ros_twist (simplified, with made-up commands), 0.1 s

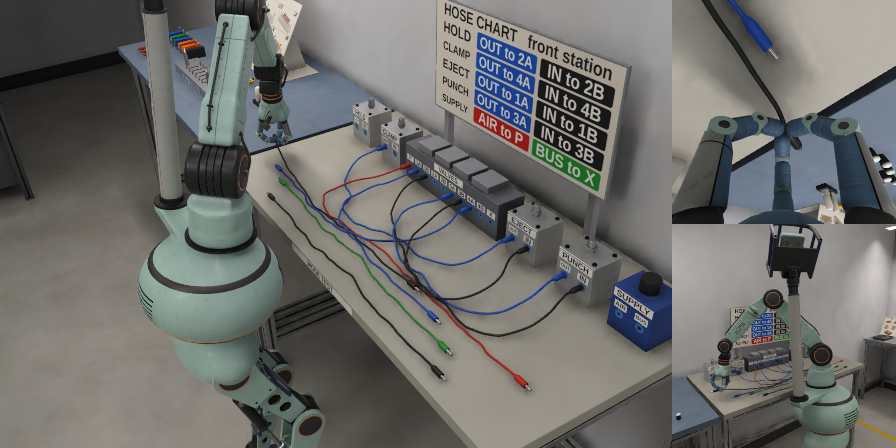R 298 428 50, 4 14 -99, -35 93 12, 3, tips 0 -9 132, 7 7 133, -9 3 130. Base. Camera -400 -1325 1004, 37 74 -56, 87 -48 -7

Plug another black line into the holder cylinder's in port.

twist: {linear: {x: 0.063, y: 0.173, z: 0.046}, angular: {x: 0.07, y: -0.03, z: -0.69}}
gripper: {position: 0.000}
thumb: {thumb_x: 0.000, thumb_y: 0.011, thumb_z: -0.014}
index: {index_x: 0.000, index_y: 0.000, index_z: 0.000}
middle: {middle_x: 0.000, middle_y: 0.000, middle_z: 0.000}
cmd_vel: {linear: {x: 0.000, y: 0.000}, angular: {z: 0.00}}
